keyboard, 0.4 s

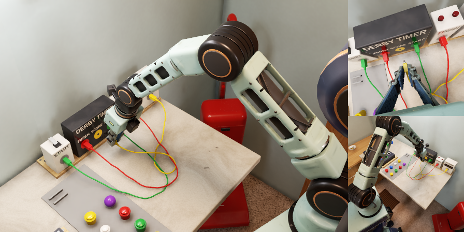R -189 951 869, -29 93 24, 65 1 76, 13. Base. Camera 1035, 0 70 71, 100 0 0

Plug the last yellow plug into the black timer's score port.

> a16 f12 w8 x13
